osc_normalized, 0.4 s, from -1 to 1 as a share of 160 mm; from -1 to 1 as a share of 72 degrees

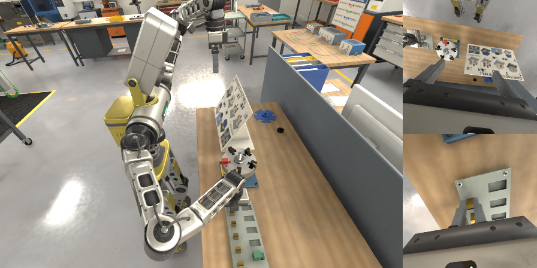R 380 -282 924, 0 0 -100, 100 9 0, 17. L 329 90 1393, 0 0 -100, 0 100 0, 110. Base. Camera 325 -647 1688, -8 74 -67, 100 4 -7

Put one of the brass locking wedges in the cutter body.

[-0.002, 0.051, 0.334, 0.000, 0.000, 0.000, 1.00, 0.000, 0.000, 0.000, 0.000, 0.000, 0.000, -1.00, 0.000, 0.000, 0.000]
